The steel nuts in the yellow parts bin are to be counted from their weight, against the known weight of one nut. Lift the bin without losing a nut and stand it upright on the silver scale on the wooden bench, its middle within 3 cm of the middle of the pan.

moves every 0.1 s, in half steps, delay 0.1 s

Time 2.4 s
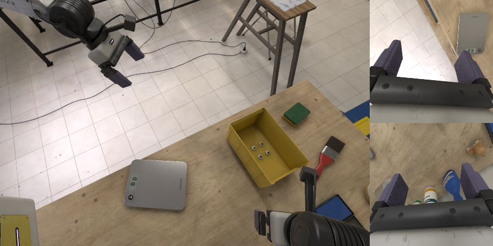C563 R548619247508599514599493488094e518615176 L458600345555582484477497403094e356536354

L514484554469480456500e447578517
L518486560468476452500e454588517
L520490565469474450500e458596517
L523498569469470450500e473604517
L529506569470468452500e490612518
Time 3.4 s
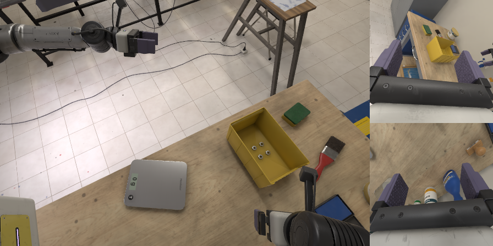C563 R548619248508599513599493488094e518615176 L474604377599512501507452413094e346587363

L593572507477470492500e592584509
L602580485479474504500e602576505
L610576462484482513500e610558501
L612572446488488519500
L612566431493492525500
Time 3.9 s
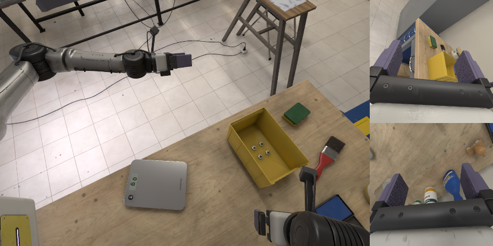C563 R548619247508599513599493488094e518615176 L499623374597514521525437426094e370608365

L607560417498496530500
L599550410504500532500
L588540407509504534500
L577530407516506535500
L566524413518508534500e608466472
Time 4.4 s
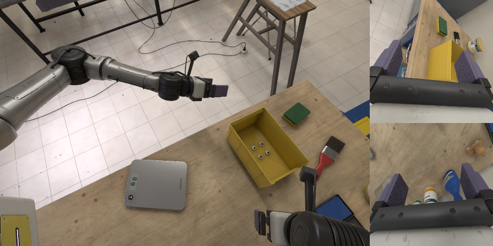C563 R548619247509599513599493488094e518615176 L526636352589539523541449425094e402610362

L553518421520508535500e597454472
L542508431523508532500e587452470
L534504441522508529500e574458469
L526502450521508527500e565458469
L518498458522506525500e556458472
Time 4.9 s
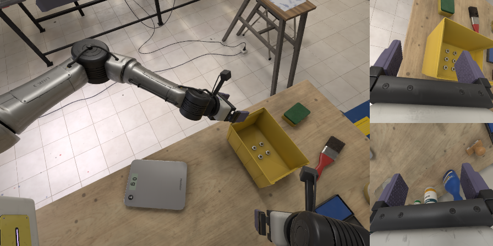C563 R548619247509599513599493488094e518615176 L538640334577558526547477415094e426600354

L514494467519504521500e546462474
L510494476516504518500e535468478
L507496483514504513500e524474484
L505498489509502508500e522482485
L503498493504500506500
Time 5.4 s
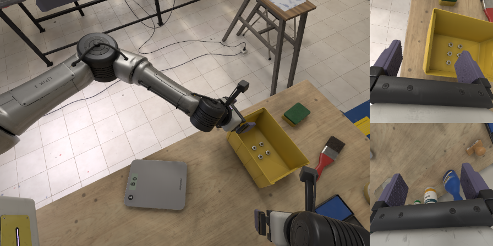C563 R548619248509599513599493488094e518615176 L541639327569565533545497411094e438591348

hold
L500500500502500501500
hold
hold
L505512504500500500460
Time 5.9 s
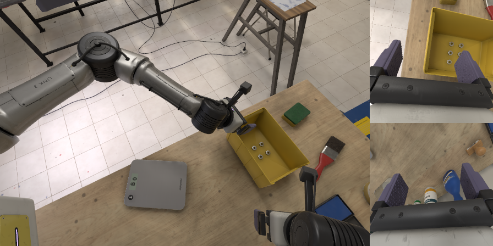C563 R548619248508599513599493488094e518615176 L541638326567566534545500411094e439589346

L512524507498500499460
L519540512498502499460
L521548511
L519546510500500500460
L517536507500500500460
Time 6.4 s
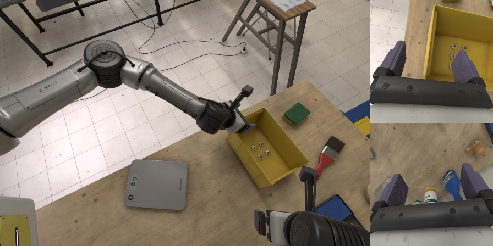C563 R548619248508599513599493488094e518615176 L545647328568566533544500410078e441593344

L513526506501500498460
L507520503501500498460
L504510502500500500460
L502502501500500500460
L501498503500500500463
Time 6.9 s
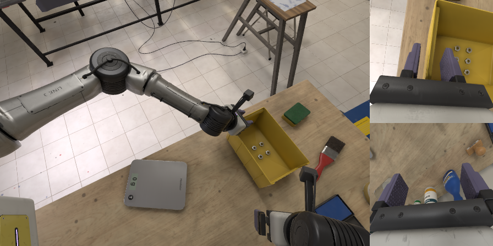C563 R548619247508599513599493488094e518615176 L547652329568565533544500410037e443597342

hold
L500500500
hold
hold
hold
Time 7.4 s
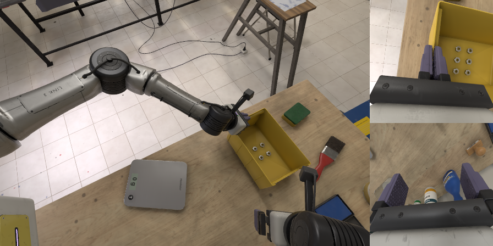C563 R548619248508599513599493488094e518615176 L547652330568565533545499410003e443597342

L498486499
L496470498
L490446498
L485434496
L478440495
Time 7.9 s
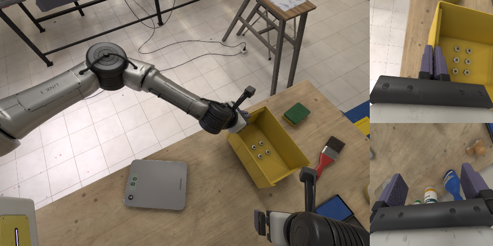C563 R548619247508599513599493488094e518615176 L546645329567566534544501410003e442594343

L477460492
L485478496
L494492498
hold
hold
L501498498497500497500
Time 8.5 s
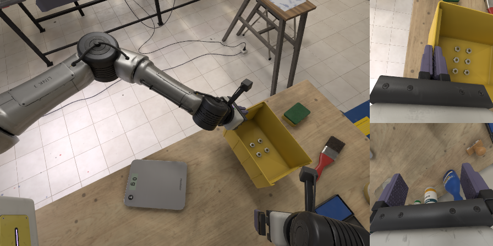C563 R548619247508599513599493488094e518615176 L542638328567566534545501410003e439589347

hold
L493494497
L480486496496504498500
L459480489496510498500
L435482483497516497500
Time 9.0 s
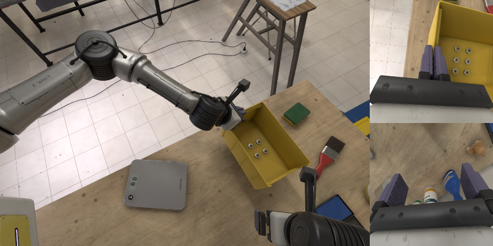C563 R548619247508599513599493488094e518615176 L540637327568566533544500410003e437589348

L415488479499524497500
L400494475498528499500
L393496470496530498500e415484546
L390498466496532498500e413486541
L391498464498532499500e411498536
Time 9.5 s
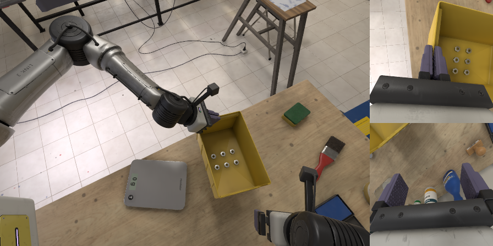C563 R548619247508599514599493488094e518615176 L515635320574565515520499402003e419586360

L392500463498532499500e411504529
L393500461497532497500e411498525
L394504459496532498500e413500520
L399508461498530499500
L412512462498526499500
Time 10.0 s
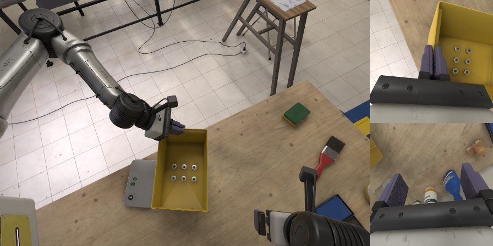C563 R548619248508599514599493488094e518615176 L488635311575565494491500400003e397585367

L432522471496518498500
L456532481496510500500
L479538493
L493540497
L498538499
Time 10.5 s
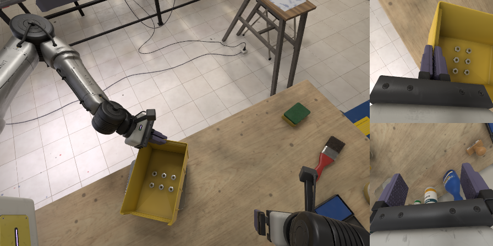C563 R548619247508599513599493488094e518615176 L475642305575565485480500402003e386589368

L500530500
L500516500
hold
hold
hold
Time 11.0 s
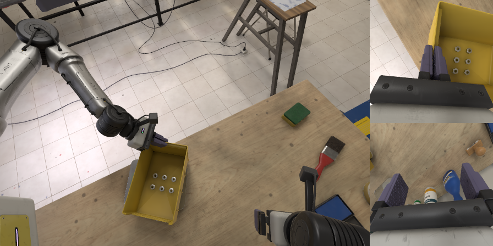C563 R548619248508599513599493488094e518615176 L475647305574565484480498402003e386592368

L500502500504500500518
hold
hold
hold
hold
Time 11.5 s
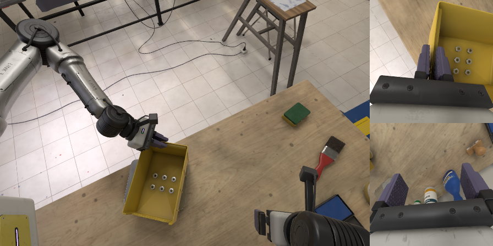C563 R548619248508599513599493488094e518615176 L475648305574566485480499402015e386592368

L500500500500500500500
L500492500500500500540
L500480500500500500540
L500460500500500500540
L498442504500500500540
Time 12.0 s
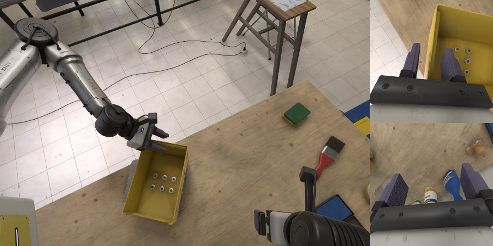C563 R548619247508599513599493488094e518615176 L475645305574566485480500402043e386591368

L494434515500500500540
L485434530500500500538
L472440549
L464446563
L463454567
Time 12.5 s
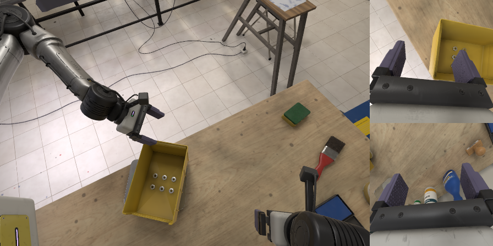C563 R548619248508599514599493488094e518615176 L471629313574566485480500402088e376582369

L468462560
L475470548
L481478535
L489486521
L496494509
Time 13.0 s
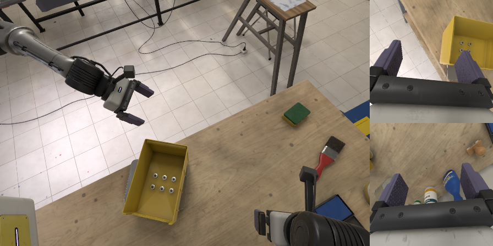C563 R548619248508599514599493488094e518615176 L464621325574566485480500402094e356580366

L499498502
hold
hold
hold
hold
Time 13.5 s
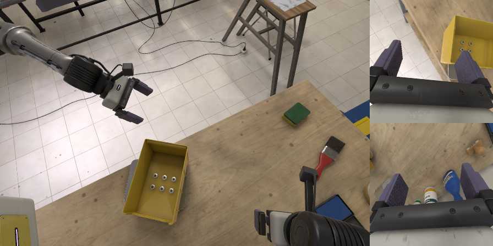C563 R548619248508599513599493488094e518615176 L463620326574566485480500402094e355580366

hold
hold
hold
hold
hold
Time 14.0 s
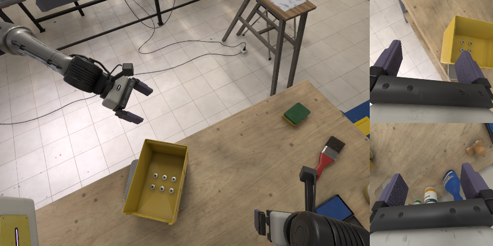C563 R548619248508599513599493488094e518615176 L463620326574566485480500402094e355580366

done
